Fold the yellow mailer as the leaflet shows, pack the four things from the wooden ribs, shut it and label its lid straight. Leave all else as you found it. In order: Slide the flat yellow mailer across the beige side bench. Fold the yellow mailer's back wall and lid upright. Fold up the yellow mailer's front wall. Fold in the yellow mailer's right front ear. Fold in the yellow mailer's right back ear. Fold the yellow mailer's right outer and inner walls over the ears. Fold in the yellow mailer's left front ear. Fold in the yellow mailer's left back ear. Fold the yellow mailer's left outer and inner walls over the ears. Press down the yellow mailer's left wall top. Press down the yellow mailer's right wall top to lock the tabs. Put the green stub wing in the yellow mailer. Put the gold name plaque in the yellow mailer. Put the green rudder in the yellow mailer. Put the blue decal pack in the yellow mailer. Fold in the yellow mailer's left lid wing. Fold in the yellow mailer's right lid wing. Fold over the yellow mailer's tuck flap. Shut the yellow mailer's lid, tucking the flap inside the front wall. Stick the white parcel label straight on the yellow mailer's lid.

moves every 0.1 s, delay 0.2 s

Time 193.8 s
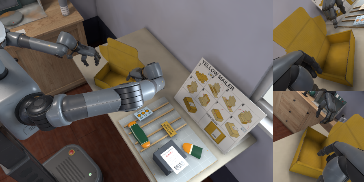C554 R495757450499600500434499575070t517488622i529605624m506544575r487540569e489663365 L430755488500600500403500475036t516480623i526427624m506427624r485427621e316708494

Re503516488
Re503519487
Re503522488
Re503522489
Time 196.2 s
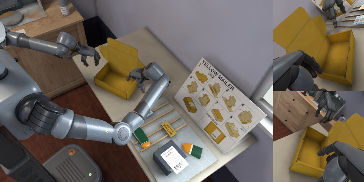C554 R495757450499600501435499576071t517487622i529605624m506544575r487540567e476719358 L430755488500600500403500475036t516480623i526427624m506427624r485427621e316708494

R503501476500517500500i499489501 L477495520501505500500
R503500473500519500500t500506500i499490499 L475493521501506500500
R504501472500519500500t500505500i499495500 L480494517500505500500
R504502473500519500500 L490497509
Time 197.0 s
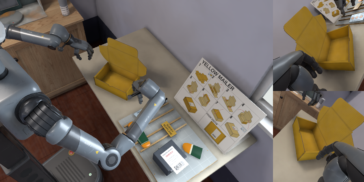C554 R498758431499600501477499597047t517503624i527590625m506544575r487540567e465729337 L419753498500600500401500484036t516480623i526427624m506427624r485427621e305695494

R503502473499518501500
R503502474499518501500
R504502474500519500500
R504502473500519500500
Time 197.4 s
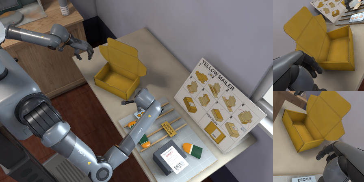C554 R499759419499600500505500600047t517503624i527589625m506544575r487540567e458730325 L419752498500600500401500484036t516480623i526427624m506427624r485427621e305695494

R503502473500519500500
R503501474500519500500e476505484
R503502474499519500500e475507487
R503502474499519500500e472509492
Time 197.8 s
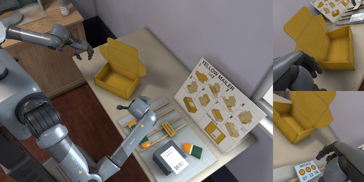C554 R501759408499600501534499594047t517503624i527589625m506544575r487540567e449730314 L419753498500600500401500484036t516480623i526427624m506427624r485427621e305695494

R503502473499518500500e467515500
R503502473499518500500e464519507
R502502473499519500500e463520512
R503502473500519500500e464518517
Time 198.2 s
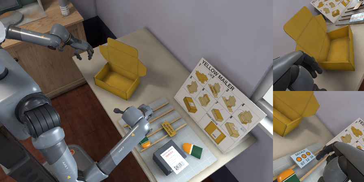C554 R502760396499600501559500581047t517503624i527589625m506544575r487540567e436735311 L419753498500600500401500484036t516480623i526427624m506427624r485427621e305695494

R503502474500519500500e465517521
R502502474499519500500e468514522
R502502479499515500500e479508514
R501501490499508500500e491502505
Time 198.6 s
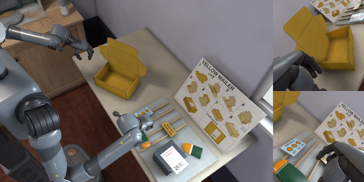C554 R503761384499600501580500560047t517503624i527589625m506544575r487540567e420743318 L419753498500600500401500484036t516480623i526427624m506427624r485427621e305695494

hold
hold
hold
R500500500
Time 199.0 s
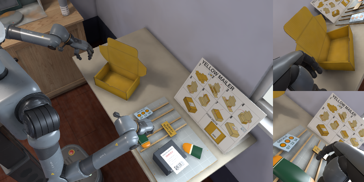C554 R503761380499600501586500551047t517503624i527589625m506544575r487540567e415745322 L419752498500600500401500484036t516480623i526427624m506427624r485427621e305695494

hold
R500500501
R500499503501498499500
R501498507502496497500
R501497511503494495500
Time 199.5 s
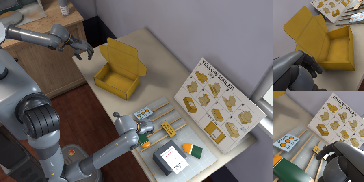C554 R503761380499600500586500551047t517503624i527589625m506544575r487540567e415745322 L419753498500600500401500484036t516480623i526427624m506427624r485427621e305695494

R501495515504492493500
R501494519504491491500
R502492522505490489500
R502489525507489487500
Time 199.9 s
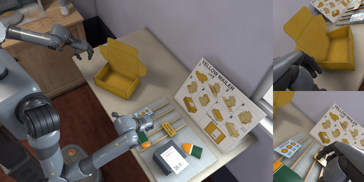C554 R504760385506600505581492558047t517503624i527589625m506544575r487540567e414745322 L419753498500600500401500484036t516480623i526427624m506427624r485427621e305695494

R501486527508488485500
R501483528509489483500
R500480529510490481500
R500476528511492480500e490501504
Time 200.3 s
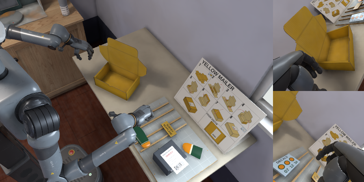C554 R505755396524596516567472569047t517503624i527589625m506544575r487540567e413745322 L419753498500600500401500484036t516480623i526427624m506427624r485427621e305695494

R501473525512494479500e489502505
R501470521512497478500e490501503
R502468517512501477500e490500502
R503467511513504478500e490500502
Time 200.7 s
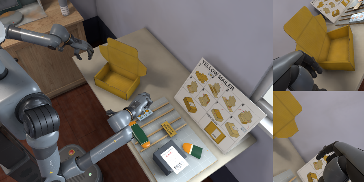C554 R507743410551579536543441569047t517503624i527589625m506544575r487540567e409746324 L419753498500600500401500484036t516480623i526427624m506427624r485427621e305695494

R504468503512508479500e490500501
R506471495511513480500e490500501
R507474487510518483500
R509480478509522487500e491499501
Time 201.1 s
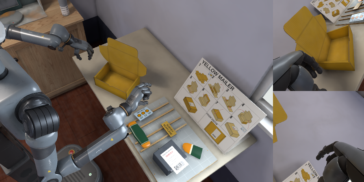C554 R510727413576551541525420554047t517503624i527589625m506544575r487540567e405746325 L419753498500600500401500484036t516480623i526427624m506427624r485427621e305695494

R509485469507526491500e493499500
R510494460505529496500e493499502
R511505452504532503500e493500504
R511515446503532511500e495501505
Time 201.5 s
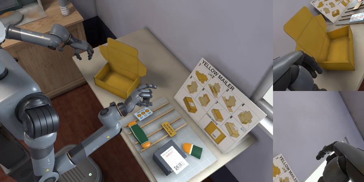C554 R514719401593533516526410535047t517503624i527589625m506544575r487540567e401745327 L419753498500600500401500484036t516480623i526427624m506427624r485427621e305695494

R510525447502528519500e498502506
R508532455502522523500e501503507
R506534466502515525500e504503507
R503534476503509526500e505503507
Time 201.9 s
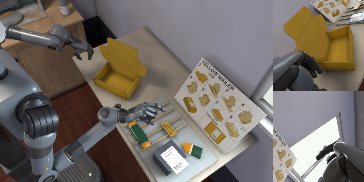C554 R518727378583551479554417515047t517503624i527589625m506544575r487540567e399746328 L419753498500600500401500484036t516480623i526427624m506427624r485427621e305695494

R500532486503503525500e506503507
R498530494503499524500e507503506
R495528501504496523500
R493526506504493522500
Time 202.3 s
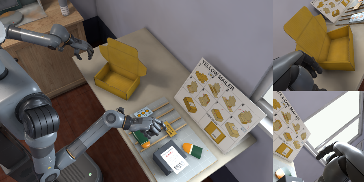C554 R517743368556578474582443505047t517503624i527589625m506544575r487540567e400747330 L419753498500600500401500484036t516480623i526427624m506427624r485427621e305695494

R490524510503490520500e507502504
R488520514503488518500e506502504
R487517516503487517500e506502504
R486514516503487515500e506501504
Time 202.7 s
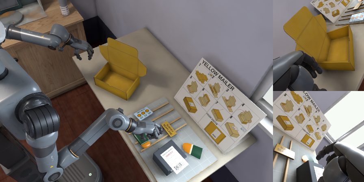C554 R513755372531594484595471514047t517503624i527589625m506544575r487540567e403747332 L419753498500600500401500484036t516480623i526427624m506427624r485427621e305695494

R486511517503487513500e505501503
R486508516504487511500e504501503
R487506514503487510500e504501502
R488504513503488508500e504501502
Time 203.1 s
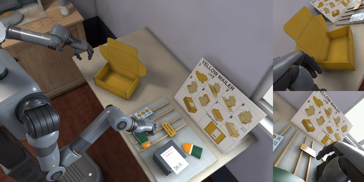C554 R507761379515599492595488530047t517503624i527589625m506544575r487540567e406748333 L419752498500600500401500484036t516480623i526427624m506427624r485427621e305695494

R490502512502490506500e503501502
R491502509502492505500e502501502
R493501506502494504500
R496500504501496502500
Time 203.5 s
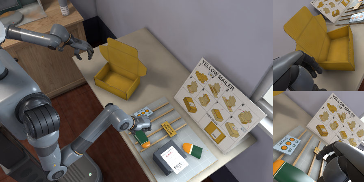C554 R501763386503600498588498548047t517503624i527589625m506544575r487540567e407748334 L419753498500600500401500484036t516480623i526427624m506427624r485427621e305695494

R498500502
hold
hold
R501516501e500497487
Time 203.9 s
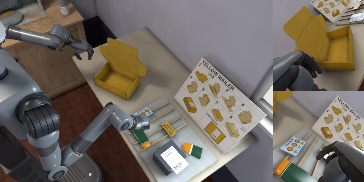C554 R499763387500600500585500552047t517503624i527589625m506544575r487540567e408749334 L419753498500600500401500484036t516480623i526427624m506427624r485427621e305695494

R502532501e501493475
R501533500e502492474
R500527500e503493478
R500525500e503494482
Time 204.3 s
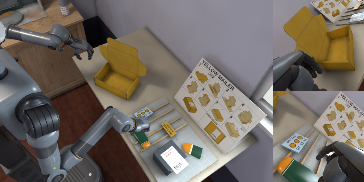C554 R500772387500600499586500552047t517503624i527589625m506544575r487540567e408747329 L419753498500600500401500484036t516480623i526427624m506427624r485427621e305695494

R500522501e501496490
R500513500
hold
L500500500
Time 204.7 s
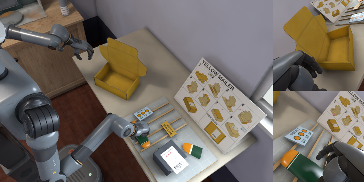C554 R500781388500600499586500552047t517503624i527589625m506544575r487540567e409745322 L419752498500600500401500484036t516480623i526427624m506427624r485427621e305695494

hold
R500500500
hold
R500502500t500503495i500495493
R500504500t500505493
R500506500t500504493i500496493
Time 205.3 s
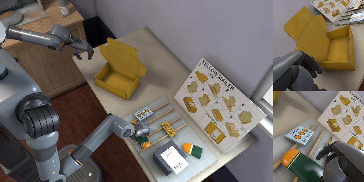C554 R500782388500600500586500552047t517503624i527589624m506544575r487540567e408745322 L419753498500600500401500484036t516480623i526427624m506427624r485427621e305695494

R500507500t500504493i500496493
R500505500t500504493i500496493
R500502500t500505493i500496493
Rt500502502i500498502r500500499
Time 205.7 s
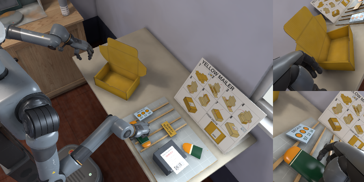C554 R499785388500600500586500552037t517509615i527582615m506544575r487540567e408745322 L419753498500600500401500484036t516480623i526427624m506427624r485427621e305695494

Rt500503504i499495504m500500497r500500497
hold
Rt501506498i499493497m500500497r500500497
Rm500500497r500500497
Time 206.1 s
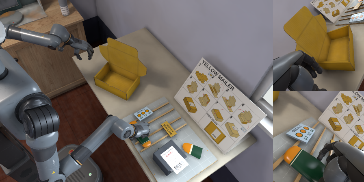C554 R500785388500600500586500552036t516510615i527582615m506544573r487540565e408745322 L419753498500600500401500484036t516480623i526427624m506427624r485427621e305695494

R500499500m500500497r500500497
R500492500i500495499m500500497r500500497
R500486500
R500482500m500500497r500501498
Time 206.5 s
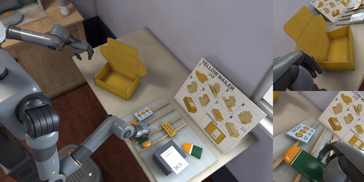C554 R499784388500600500586500552035t517511613i527581613m506544570r487540561e408745322 L419753498500600500401500484036t516480623i526427624m506427624r485427621e305695494

R500476500
R500468500
R500460500i500499499m500501498r500501499
R500455500t500498497i501502497m500500509r500499508
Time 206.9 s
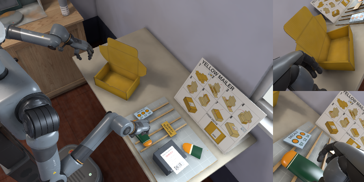C554 R499775388500600500586500552028t517515612i527576612m506544566r487541559e410745321 L419753498500600500401500484036t516480623i526427624m506427624r485427621e305695494

R499463500t500500496i500500497
R499482499t500501496i500499498
Rt500503498i500497499r500500502
Rt500503499i500495500
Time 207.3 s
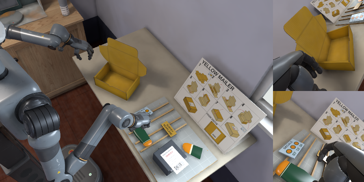C554 R499759388500600500586500552028t518515609i527576609m506544574r487540566e415745322 L419753498500600500401500484036t516480623i526427624m506427624r485427621e305695494

Rt500505500i500495500
Ri500495500
Rt500504500i500495500
Ri500495500
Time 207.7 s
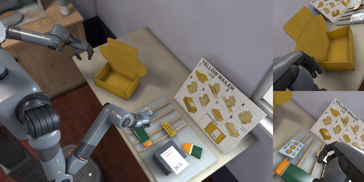C554 R499759387500600500586500552021t518519608i526571609m506544575r487540567e416745322 L419753498500600500401500484036t516480623i526427624m506427624r485427621e305695494

Rt500502500i500495500
Rt500503500i500495500
Rt499503500i499495500
Rt499504500i499495500
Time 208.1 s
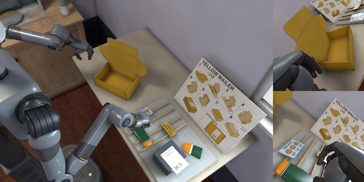C554 R499759387500600500586500552015t518523608i526565609m506544575r487540567e416745322 L419753498500600500401500484036t516480623i526427624m506427624r485427621e305695494

Rt500504500i500495500
Rt500504500i499495500
Rt500504500i499495500
Rt500504500i500495500
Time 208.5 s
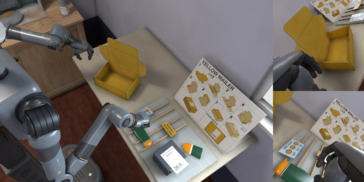C554 R499759387500600500586500552007t517528608i525559609m506544575r487540567e416745322 L419753498500600500401500484036t516480623i526427624m506427624r485427621e305695494

Rt500504500i499495500
Rt500504500i499495500
Rt500505500
R500501500t500502499i500505499
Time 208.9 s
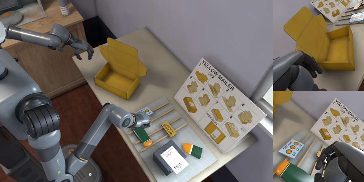C554 R499759387500600500586500552000t517532608i524553609m506544575r487540567e416745322 L419753498500600500401500484036t516480623i526427624m506427624r485427621e305695494

R502513502500499500500t500495499i501513499
R505528504500498500500t500489500i502517500
R505534504500497500500t500484500i502518500
R504532504t500483504i502518503
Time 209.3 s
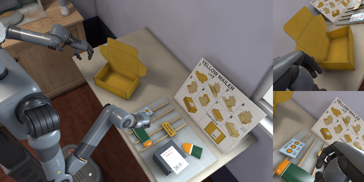C554 R500763388500600500585500553002t517532607i525559608m506544575r487540567e416745322 L419752498500600500401500484036t516480623i526427624m506427624r485427621e305695494

R502528502501499500500t500484509i501518510
R501524501t500484514i501514515
R500522500t500489511
R500521500i500503505
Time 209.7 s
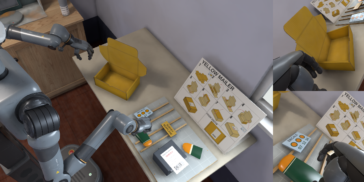C554 R501776389500600500584500555034t517513614i527582616m506544575r487540567e413745322 L419753498500600500401500484036t516480623i526427624m506427624r485427621e305695494

R500514500i500502501
R500505500t500499501
hold
hold
